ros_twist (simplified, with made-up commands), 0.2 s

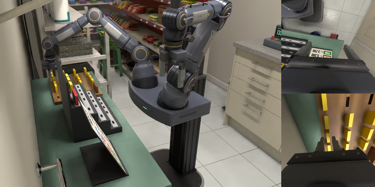R 534 -449 87, 0 0 -100, -99 11 0, 26. L 241 360 331, 0 0 -100, 0 100 0, 110. Base. Camera 788 1098 724, -44 -78 -45, -87 49 0

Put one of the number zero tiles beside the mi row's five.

right_twist: {linear: {x: 0.007, y: -0.001, z: -0.052}, angular: {x: 0.00, y: 0.00, z: 0.00}}
right_gripper: {position: 0.026}
left_twist: {linear: {x: 0.000, y: 0.000, z: 0.000}, angular: {x: 0.00, y: 0.00, z: 0.00}}
left_gripper: {position: 0.110}
cmd_vel: {linear: {x: 0.000, y: 0.000}, angular: {z: 0.00}}
